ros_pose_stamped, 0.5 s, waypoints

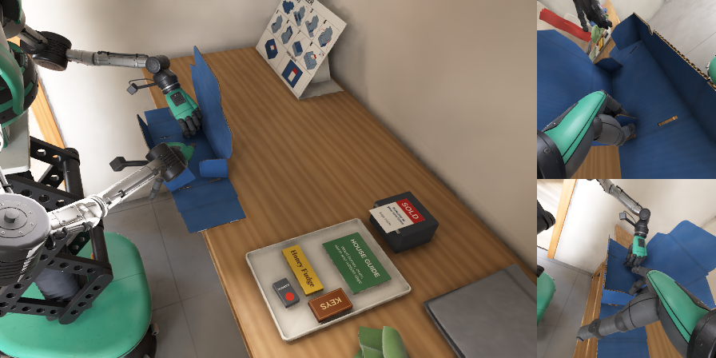R 367 -168 859, 8 20 -98, 31 93 21, 96, tips 63 -21 111, 25 132 109, 4 84 125, -12 77 122, -36 118 91. L 468 92 779, 22 2 -98, -16 99 -1, 0, tips 18 -40 123, 19 -53 126, 4 -50 125, -12 -48 121, -27 -48 109. Base. Camera 253 -933 1573, 32 65 -69, 91 -40 5
right_pose: {position: {x: 0.3666, y: -0.1684, z: 0.8588}, orientation: {x: 0.160, y: 0.981, z: 0.104, w: 0.022}}
right_gripper: {position: 0.0960}
right_thumb: {thumb_x: 0.0625, thumb_y: -0.0209, thumb_z: 0.1106}
right_index: {index_x: 0.0251, index_y: 0.1317, index_z: 0.1092}
right_middle: {middle_x: 0.0039, middle_y: 0.0839, middle_z: 0.1254}
right_ring: {ring_x: -0.0122, ring_y: 0.0771, ring_z: 0.1218}
right_little: {little_x: -0.0362, little_y: 0.1181, little_z: 0.0915}
left_pose: {position: {x: 0.4676, y: 0.0916, z: 0.7790}, orientation: {x: -0.080, y: 0.991, z: 0.003, w: 0.111}}
left_gripper: {position: 0.0000}
left_thumb: {thumb_x: 0.0180, thumb_y: -0.0399, thumb_z: 0.1231}
left_index: {index_x: 0.0192, index_y: -0.0527, index_z: 0.1257}
left_middle: {middle_x: 0.0040, middle_y: -0.0503, middle_z: 0.1251}
left_ring: {ring_x: -0.0122, ring_y: -0.0481, ring_z: 0.1209}
left_little: {little_x: -0.0272, little_y: -0.0483, little_z: 0.1090}
base: {forward: 0.0000, left: 0.0000, turn_left: 0.000}

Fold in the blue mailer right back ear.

right_pose: {position: {x: 0.3691, y: -0.1529, z: 0.8395}, orientation: {x: 0.113, y: 0.979, z: 0.170, w: 0.017}}
right_thumb: {thumb_x: 0.0860, thumb_y: -0.0166, thumb_z: 0.0977}
right_index: {index_x: 0.0266, index_y: 0.1429, index_z: 0.0979}
right_middle: {middle_x: 0.0040, middle_y: 0.0841, middle_z: 0.1254}
right_ring: {ring_x: -0.0123, ring_y: 0.0769, ring_z: 0.1217}
right_little: {little_x: -0.0386, little_y: 0.1234, little_z: 0.0850}
left_pose: {position: {x: 0.4639, y: 0.0950, z: 0.7686}, orientation: {x: -0.078, y: 0.991, z: 0.010, w: 0.104}}
left_thumb: {thumb_x: 0.0178, thumb_y: -0.0587, thumb_z: 0.1152}
left_index: {index_x: 0.0196, index_y: -0.0400, index_z: 0.1205}
left_middle: {middle_x: 0.0044, middle_y: -0.0456, middle_z: 0.1221}
left_ring: {ring_x: -0.0121, ring_y: -0.0479, ring_z: 0.1203}
left_little: {little_x: -0.0266, little_y: -0.0479, little_z: 0.1087}
